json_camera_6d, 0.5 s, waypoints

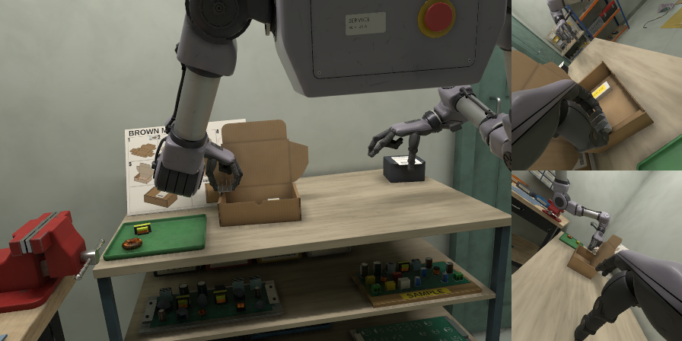R 389 -31 1074, -33 90 30, -93 -36 5, 96, tips 15 -12 123, 26 106 124, 5 106 126, -11 40 66, -27 38 60. L -93 46 1122, 8 94 35, -100 9 -3, 35, tips 15 -21 124, 23 -71 125, 5 -71 125, -12 -42 56, -28 -40 51. Base. Camera 1268, -8 -97 -25
{"right": {"position": [0.389, -0.031, 1.074], "rotation": [-0.154, 0.260, -0.953, -0.931, -0.362, 0.052], "gripper": 0.096, "thumb": [0.015, -0.012, 0.123], "index": [0.026, 0.106, 0.124], "middle": [0.005, 0.106, 0.126], "ring": [-0.011, 0.040, 0.066], "little": [-0.027, 0.038, 0.060]}, "left": {"position": [-0.093, 0.046, 1.122], "rotation": [0.057, 0.342, -0.938, -0.995, 0.091, -0.027], "gripper": 0.035, "thumb": [0.015, -0.021, 0.124], "index": [0.023, -0.071, 0.125], "middle": [0.005, -0.071, 0.125], "ring": [-0.012, -0.042, 0.056], "little": [-0.028, -0.040, 0.051]}, "base": [0.000, 0.000, 0.000]}

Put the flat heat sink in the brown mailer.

{"right": {"position": [0.388, -0.030, 1.074], "rotation": [-0.154, 0.259, -0.954, -0.930, -0.364, 0.052], "gripper": 0.096, "thumb": [0.016, -0.012, 0.123], "index": [0.026, 0.106, 0.124], "middle": [0.005, 0.106, 0.126], "ring": [-0.011, 0.040, 0.067], "little": [-0.027, 0.037, 0.060]}, "left": {"position": [-0.037, 0.111, 1.155], "rotation": [0.013, 0.367, -0.930, -0.997, 0.073, 0.015], "gripper": 0.020, "thumb": [0.017, -0.040, 0.119], "index": [0.022, -0.061, 0.123], "middle": [0.005, -0.062, 0.122], "ring": [-0.012, -0.042, 0.056], "little": [-0.027, -0.040, 0.051]}, "base": [0.000, 0.000, 0.000]}
